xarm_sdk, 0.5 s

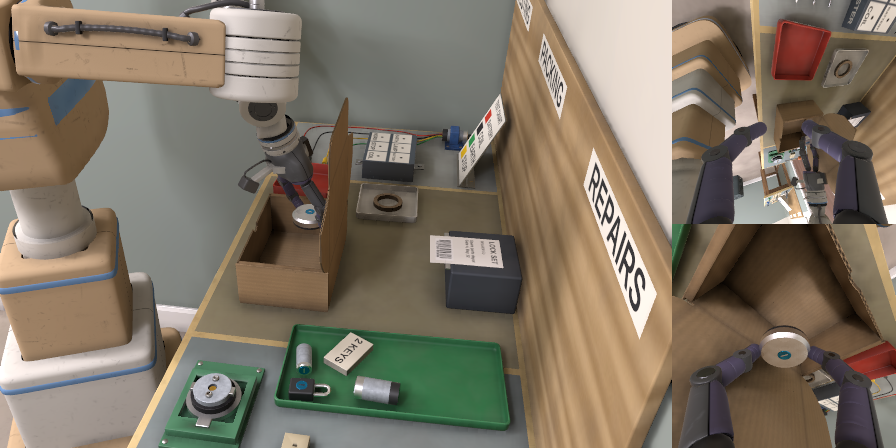R 418 -112 916, 31 12 -94, -36 93 0, 52, tips 0 -34 146, 0 35 146. L 379 192 1010, 14 -51 -85, 92 -24 30, 40, tips 0 29 146, 0 -28 146. Base. Camera 226 -957 1463, 22 80 -55, 96 -26 1
right.set_servo_cartesian([418.3, -112.4, 915.7, 180.0, 19.7, -158.9])
right.set_gripper_position(353)
right.move_thumb(0.0, -34.4, 145.7)
right.move_index(0.0, 34.6, 146.3)
left.set_servo_cartesian([378.9, 192.1, 1010.1, 160.5, 25.6, 66.5])
left.set_gripper_position(273)
left.move_thumb(0.0, 29.1, 145.9)
left.move_index(0.0, -28.0, 146.3)
base.move(0.0, 0.0, 0.0)

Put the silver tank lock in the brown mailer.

right.set_servo_cartesian([417.5, -115.7, 841.3, 180.3, 20.0, -158.7])
right.set_gripper_position(252)
right.move_thumb(0.0, -17.8, 141.8)
right.move_index(0.0, 10.8, 140.4)
left.set_servo_cartesian([379.1, 191.8, 1010.1, 160.6, 25.5, 66.5])
left.move_thumb(0.0, 28.9, 145.8)
left.move_index(0.0, -28.1, 146.2)
base.move(-0.1, -0.1, 0.0)
